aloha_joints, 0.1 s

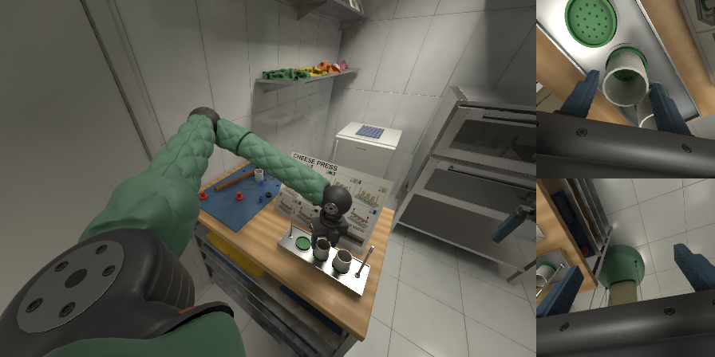R joints 92 53 -81 118 -84 99 -114, 670 -215 1200, 0 0 -100, 0 -100 0, 110. L joints 97 51 -114 132 -100 73 128, 550 177 983, 0 0 -100, 72 -69 0, 62. Torso joints 763. Base. Head 42 34. Camera 130 59 1540, 61 55 -57, 67 -74 -1
[1.698, 0.896, -1.990, 2.313, -1.738, 1.280, 2.235, 0.56, 1.613, 0.921, -1.416, 2.068, -1.463, 1.720, -1.985, 1.00, 0.763, 0.000, 0.000, 0.000, 0.733, 0.597]

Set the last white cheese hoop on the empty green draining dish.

[1.763, 0.909, -1.964, 2.331, -1.659, 1.313, 2.221, 0.60, 1.613, 0.922, -1.416, 2.069, -1.464, 1.720, -1.984, 1.00, 0.764, 0.000, 0.000, 0.000, 0.733, 0.597]
